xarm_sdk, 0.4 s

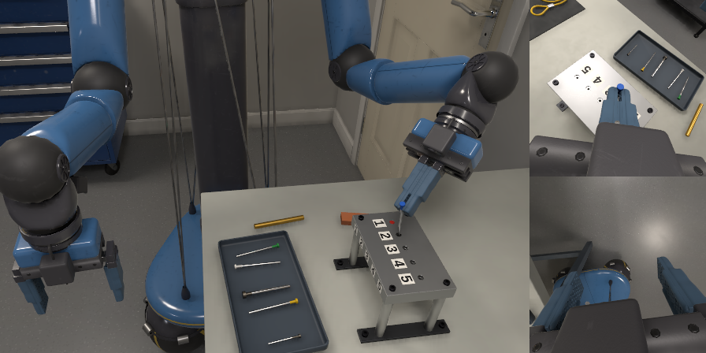R 571 -283 78, 0 0 -100, 0 -100 0, 94. L 582 193 172, 40 -64 -65, -85 -53 0, 2. Camera 1004 -116 595, -77 18 -61, 21 98 1
right.set_servo_cartesian([571.1, -283.3, 77.7, 180.0, 0.0, 0.0])
right.set_gripper_position(850)
left.set_servo_cartesian([582.3, 193.2, 172.5, 179.9, -49.2, -58.0])
left.set_gripper_position(23)

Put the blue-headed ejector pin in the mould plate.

right.set_servo_cartesian([571.2, -283.4, 77.5, 180.0, 0.0, 0.0])
left.set_servo_cartesian([582.7, 191.6, 170.2, 180.1, -50.6, -58.2])
left.set_gripper_position(0)
